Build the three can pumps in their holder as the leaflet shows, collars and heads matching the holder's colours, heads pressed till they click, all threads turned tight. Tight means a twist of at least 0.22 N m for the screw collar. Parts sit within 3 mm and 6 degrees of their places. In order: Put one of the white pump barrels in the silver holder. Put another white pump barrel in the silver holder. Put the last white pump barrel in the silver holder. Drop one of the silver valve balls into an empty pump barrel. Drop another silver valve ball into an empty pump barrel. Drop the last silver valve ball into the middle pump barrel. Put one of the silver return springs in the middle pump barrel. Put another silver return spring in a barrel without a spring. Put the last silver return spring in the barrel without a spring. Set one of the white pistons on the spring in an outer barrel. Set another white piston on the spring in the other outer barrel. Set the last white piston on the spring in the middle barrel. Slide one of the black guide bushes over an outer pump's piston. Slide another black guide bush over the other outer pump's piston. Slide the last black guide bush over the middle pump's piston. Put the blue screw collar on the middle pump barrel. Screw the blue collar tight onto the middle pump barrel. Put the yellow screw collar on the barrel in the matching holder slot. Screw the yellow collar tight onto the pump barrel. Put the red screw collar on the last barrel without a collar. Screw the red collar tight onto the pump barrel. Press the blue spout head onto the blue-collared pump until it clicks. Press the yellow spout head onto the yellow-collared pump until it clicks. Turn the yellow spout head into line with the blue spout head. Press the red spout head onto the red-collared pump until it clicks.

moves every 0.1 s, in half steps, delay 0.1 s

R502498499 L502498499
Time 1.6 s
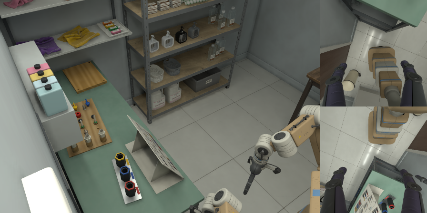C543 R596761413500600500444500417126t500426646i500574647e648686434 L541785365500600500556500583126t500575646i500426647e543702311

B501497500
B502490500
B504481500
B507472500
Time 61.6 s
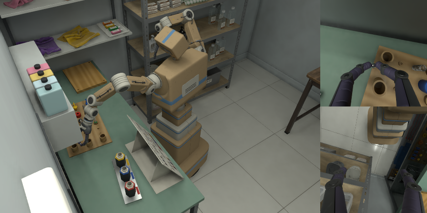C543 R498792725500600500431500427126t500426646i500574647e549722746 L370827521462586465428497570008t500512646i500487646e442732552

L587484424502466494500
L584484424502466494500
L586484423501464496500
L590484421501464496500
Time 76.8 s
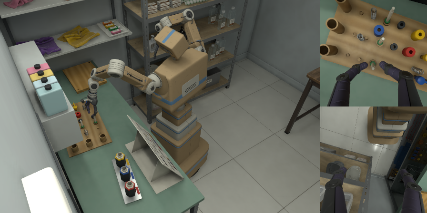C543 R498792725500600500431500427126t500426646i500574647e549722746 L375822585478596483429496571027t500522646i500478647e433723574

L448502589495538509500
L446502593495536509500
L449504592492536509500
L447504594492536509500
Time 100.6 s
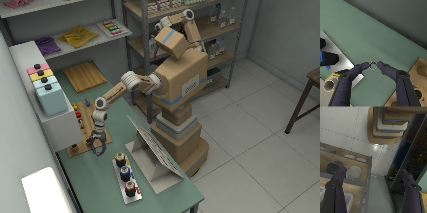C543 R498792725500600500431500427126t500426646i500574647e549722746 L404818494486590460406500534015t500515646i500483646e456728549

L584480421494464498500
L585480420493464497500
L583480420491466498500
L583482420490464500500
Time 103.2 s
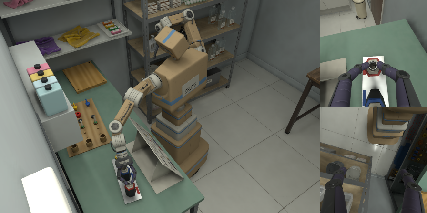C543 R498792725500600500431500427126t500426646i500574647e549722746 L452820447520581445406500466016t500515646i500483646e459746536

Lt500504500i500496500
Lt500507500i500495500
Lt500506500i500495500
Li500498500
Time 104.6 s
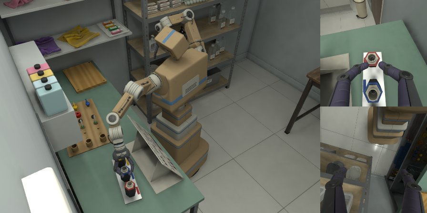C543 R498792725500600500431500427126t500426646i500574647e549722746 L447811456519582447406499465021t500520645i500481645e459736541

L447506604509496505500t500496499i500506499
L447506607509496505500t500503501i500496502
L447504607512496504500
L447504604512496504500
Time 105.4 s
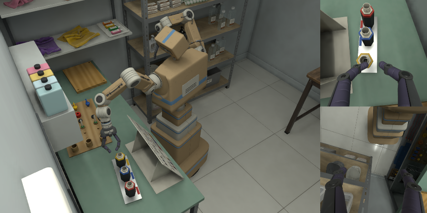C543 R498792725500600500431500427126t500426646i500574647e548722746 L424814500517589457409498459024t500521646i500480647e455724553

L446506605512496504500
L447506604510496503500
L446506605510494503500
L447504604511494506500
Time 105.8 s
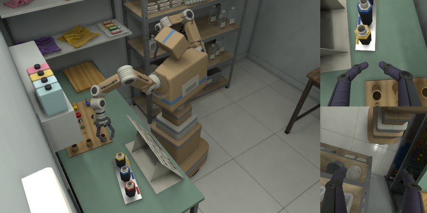C543 R498792725500600500431500427126t500426646i500574647e549722746 L412815522515592463410498457024t500521646i500480647e449723558

L447504604511496506500
L449504605510496503500
L447506607510496503500
L447506604512494504500
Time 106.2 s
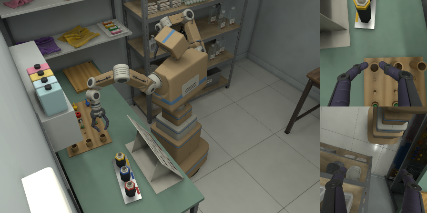C543 R498792725500600500431500427126t500426646i500574647e549722746 L401817544514594469411498454024t500521646i500480647e440724563

L447504604512494504500
L447504604510496503500
L447504604509496505500
L451506599509496505500
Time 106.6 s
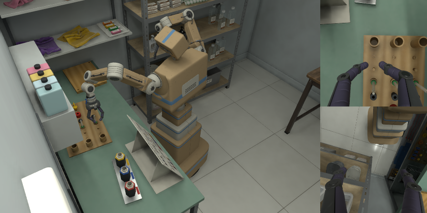C543 R498792725500600500431500427126t500426646i500574647e549722746 L389818565513596475413499451024t500521646i500480647e430726571

L455504587509496505500
L467508566507498503500
L484516536506498502500
L494516513
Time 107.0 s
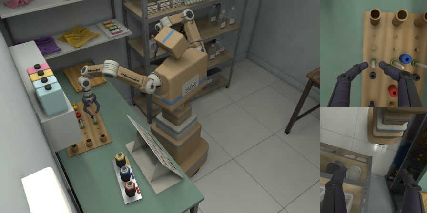C543 R498792725500600500431500427126t500426646i500574647e549722746 L380820582511597480414499449024t500521646i500480647e422729581

hold
hold
hold
hold
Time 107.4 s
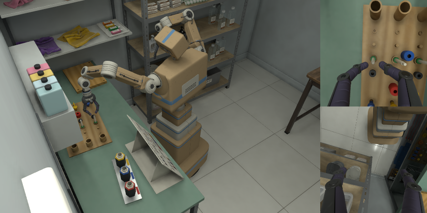C543 R498792725500600500431500427126t500426646i500574647e549722746 L379823585511598482414500448024t500521646i500480647e421731582

hold
L504504501
L505514504
L503530505
L502544504502502501500
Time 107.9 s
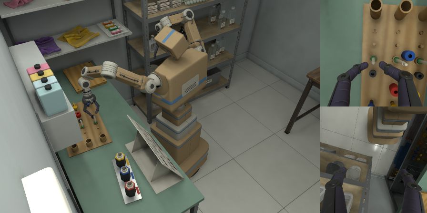C543 R498792725500600500431500427126t500426646i500574647e549722746 L379824585511598482414500448024t500521646i500480647e421732581

L504546501t500495500i500505500
L503532500
L503516500t500495500i500506500
Lt500495500i500506500
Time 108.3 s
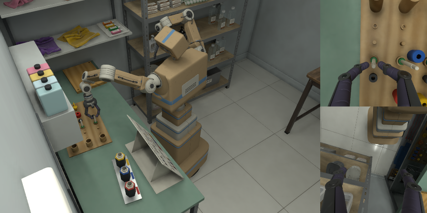C543 R498792725500600500431500427126t500426646i500574647e549722746 L379833586511598482414500449020t500518646i500482647e418736580

Lt500495500i500506500
Lt500495500i500506500
Lt500497499i500505498
Lt500492496i500514493
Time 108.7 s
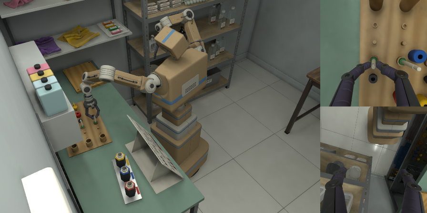C543 R498792725500600500431500427126t500426646i500574647e549722746 L379834586510598483414500449009t500513646i500487647e417737580

Lt500486493i500522488
L503488500t500485492i500523488
L503472500t500484492i500523488
L507446495500498500500t500485493
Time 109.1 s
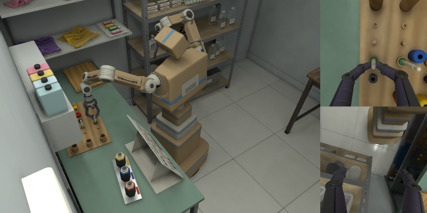C543 R498792725500600500431500427126t500426646i500574647e549722746 L379834586510598483414500449006t500512645i500489646e418736580

L513420484500494500500
L525412463500488500500
L539426439500482500500
L553450419502476501500
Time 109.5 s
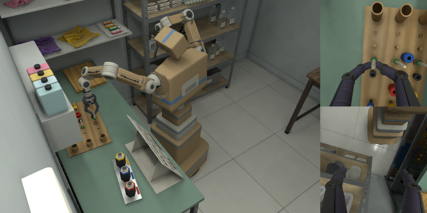C543 R498792725500600500431500427126t500426646i500574647e549722746 L381820582511598483416500445006t500511645i500489646e424729578

L560468407502472501500
L562480404500470500500
L562484404498470499500
L562484404498470499500
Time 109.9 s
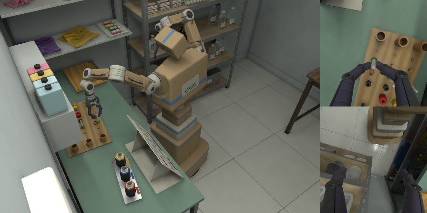C543 R498792725500600500431500427126t500426646i500574647e549722746 L392812564512598487428500430006t500511645i500489646e436726564

L562482404498472499500
L562482401498470499500
L562482401498470499500
L562484401498470499500
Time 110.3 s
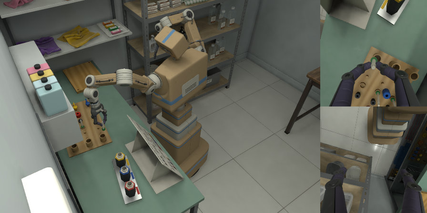C543 R498792725500600500431500427126t500426646i500574647e549722746 L403810547514598490442500419006t500511645i500489646e447726555

L564482402497470497500
L564482402497470497500
L562482401497472497500
L562482401497472497500
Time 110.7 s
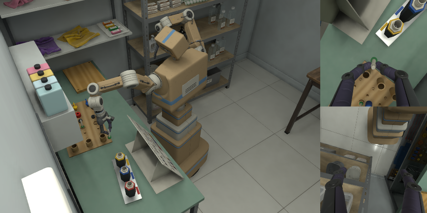C543 R498792725500600500431500427126t500426646i500574647e549722746 L417807524517598494464501407006t500511645i500489646e454726551

L562482401497470497500
L557484410497472497500
L550486419497476497500
L536494439497484497500
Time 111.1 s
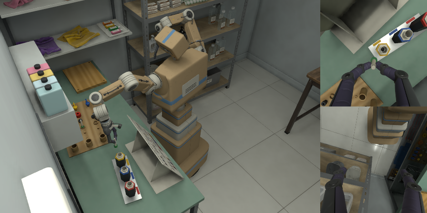C543 R498792725500600500431500427126t500426646i500574647e549722746 L429804505519598498484501401006t500511645i500489646e451730549

L522508466497490497500
L511512486
L507506495
hold
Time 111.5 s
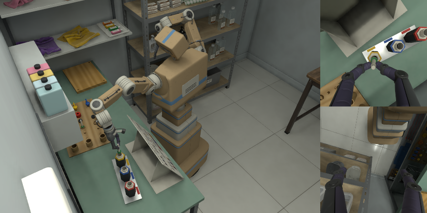C543 R498792725500600500431500427126t500426646i500574647e549722746 L434805496521598499492501400006t500511645i500489646e447734547

hold
hold
hold
L502500501
L502506501
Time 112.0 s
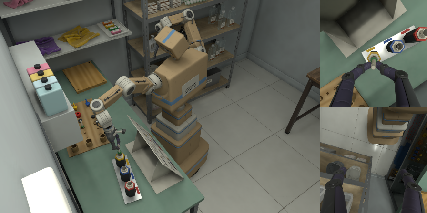C543 R498792725500600500431500427126t500426646i500574647e549722746 L434805496521598498492500400006t500511645i500489646e447734547

L502516501499500502500
L503526500
L503530500
L503532500
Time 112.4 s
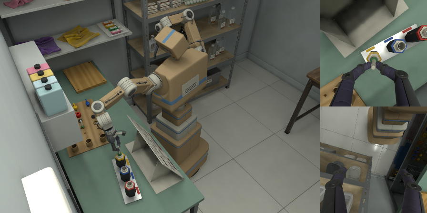C543 R498792725500600500431500427126t500426646i500574647e549722746 L434810496520598498492500400006t500511645i500489646e449735545

L502528501
L502520501
L502510501
L503504500
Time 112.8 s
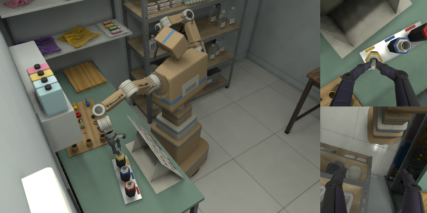C543 R498792725500600500431500427126t500426646i500574647e549722746 L434816496520598498492500400006t500511645i500489646e452738543

hold
hold
hold
Lt500492497i500512495
Lt500499500i500501500
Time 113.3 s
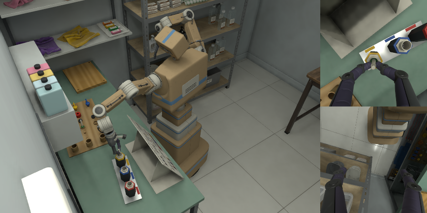C543 R498792725500600500431500427126t500426646i500574647e549722746 L434816496520598498492500400006t500511645i500489646e452738542

Lt500502500i500498500e493496505
L503494500t500504500i500496500
L503480503t500506499i500494499
L499462504500502500500t500505500
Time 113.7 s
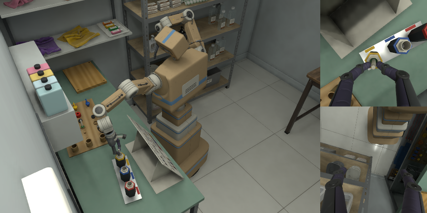C543 R498792725500600500431500427126t500426646i500574647e549723746 L434816496521598498492500400013t500515646i500486647e451737543

L487436513500512503500i500497500
L470420525501524506500t500503501i500497501
L442438546501544511500
L418470563500560516500i500498500
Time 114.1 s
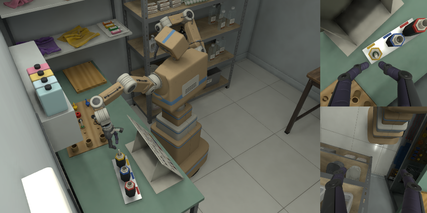C543 R498792725500600500431500427126t500426646i500574647e549723746 L429803500518598495480499402022t500520646i500481647e449731549

L405498573497570516500
L402514573494572513500
L401522574491574514500
L400524576490574512500e495506493
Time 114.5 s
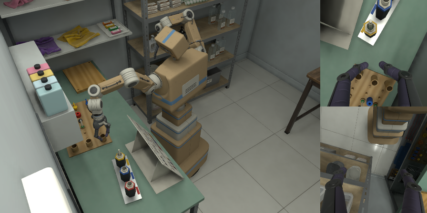C543 R498792725500600500431500427126t500426646i500574647e549722746 L408803514504599487435493424025t500521646i500480647e453725553

L401522574488572511500e483520486
L401522574484574510500e468520495
L401522574481572508500
L401522574478570505500
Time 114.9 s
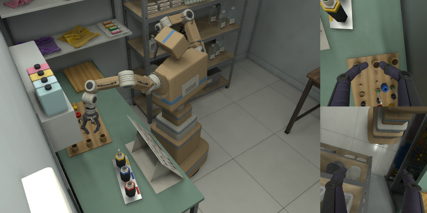C543 R498792725500600500431500427126t500426646i500574647e549722746 L387808529489597479407482468025t500521646i500479647e450727553

L400522576475572506500
L401522574473570504500
L404522571470568502500
L403524573469566500500
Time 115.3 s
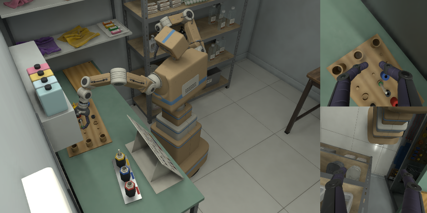C543 R498792725500600500431500427126t500426646i500574647e549722746 L365813545474592470404480520025t500521646i500479647e437728560

L403522573466566501500
L406520568464562500500
L422518558468552498500
L435518548473542499500
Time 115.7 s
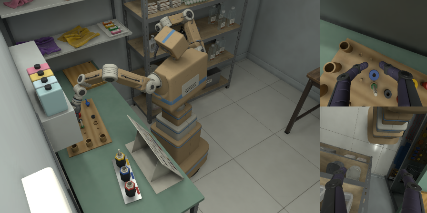C543 R498792725500600500431500427126t500426646i500574647e549722746 L345818559461585463423493564025t500521646i500479647e423732575

L463518527484524500500
L484518510492512501500
L499512502
L503502500
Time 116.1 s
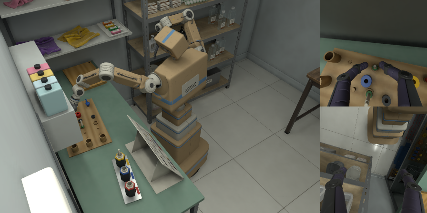C543 R498792725500600500431500427126t500426646i500574647e549722746 L337823565457581461434501575025t500521646i500479647e416737585

hold
hold
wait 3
L503502500
L502514501502500501500
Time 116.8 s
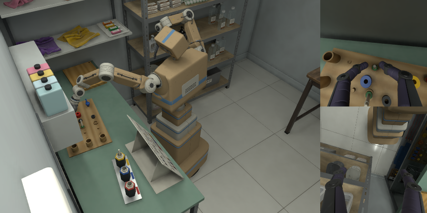C543 R498792725500600500431500427126t500426646i500574647e549722746 L337823565456581461434501575025t500521646i500479647e416737585

L502528501
L502542501
L502542501t500494500i500505500
L502530501
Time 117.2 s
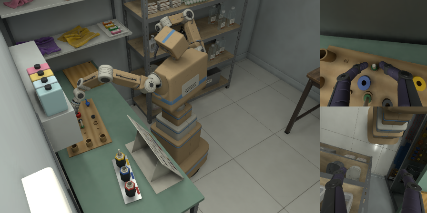C543 R498792725500600500431500427126t500426646i500574647e549722746 L337831565456581462434500575024t500521646i500480647e414740584

L503514500t500494500i500505500
L504504501t500494500i500505500
Lt500494500i500505500
Lt500494500i500505500
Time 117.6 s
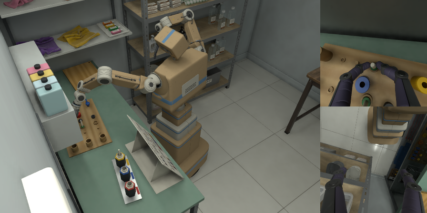C543 R498792725500600500431500427126t500426646i500574647e549722746 L337834565456581461434500575010t500512646i500486647e412743585

Lt500496498i500505498
Lt500491495i500514494
Lt500486492i500522489
L503486500t500484492i500523488
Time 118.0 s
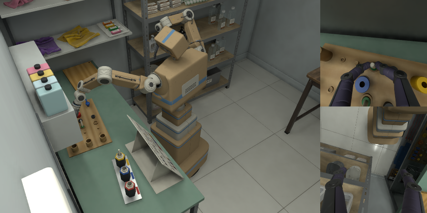C543 R498792725500600500431500427126t500426646i500574647e549722746 L337834565456581462434500575006t500510646i500487647e412743585

L503470500i500524488
L512450492500498500500
L529438474501494498500
L549440452504486498500
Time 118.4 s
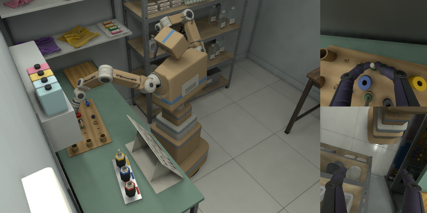C543 R498792725500600500431500427126t500426646i500574647e549722746 L338828564456581461434500575005t500510645i500487646e414740584

L568460432505480497500
L578478419505476497500
L585482414505474497500
L585482414505474497500
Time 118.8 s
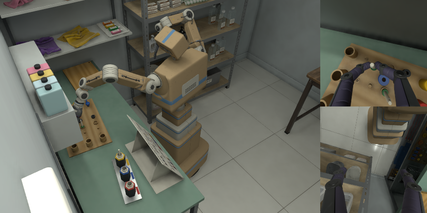C543 R498792725500600500431500427126t500426646i500574647e549722746 L352821549463583459424498565005t500510645i500487646e423732574

L585480417504474495500
L586480415504474495500
L585480414504474495500
L583482416503474497500
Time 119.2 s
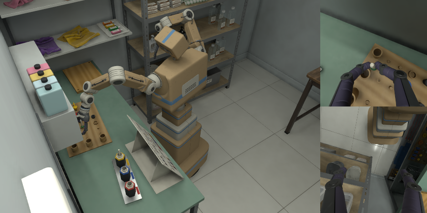C543 R498792725500600500431500427126t500426646i500574647e549722746 L370818532473586456413498550005t500510645i500487646e435728563

L583482416501474496500
L583482416501474496500
L583482416500474497500
L583482416498474499500
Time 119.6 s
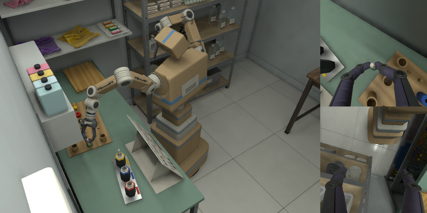C543 R498792725500600500431500427126t500426646i500574647e549722746 L386815514483587454406499533005t500510645i500487646e445726557

L585482417498474499500
L582482417500474497500
L585480414497474497500
L584482416497474497500
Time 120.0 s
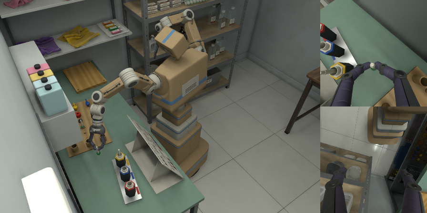C543 R498792725500600500431500427126t500426646i500574647e549722746 L404812496493587451401500515005t500510645i500487646e453725553

L585482417496474499500
L582482417496476499500
L582482417496476499500
L584482416493474499500
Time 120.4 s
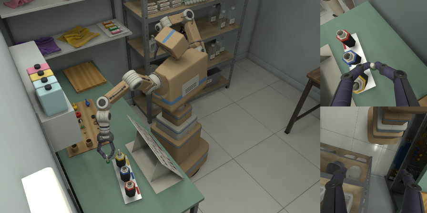C543 R498792725500600500431500427126t500426646i500574647e549722746 L421808479502586449400501497005t500510645i500487646e458726550

L582482417493474499500
L583482416493474499500
L582484417493476499500
L578484422490478500500
